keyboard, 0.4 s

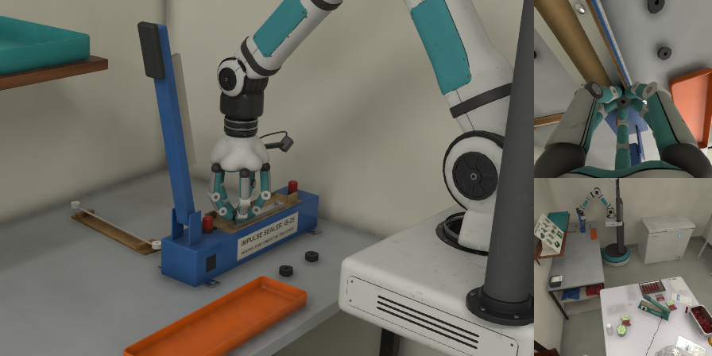R -25 597 1503, 0 100 0, -39 0 -92, 19, tips 0 -17 146, 17 -5 145, 11 14 146, -11 14 146, -17 -6 146. Base. Camera 1498, 2 33 94, 100 -5 0

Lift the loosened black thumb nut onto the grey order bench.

> r3 q45 x14
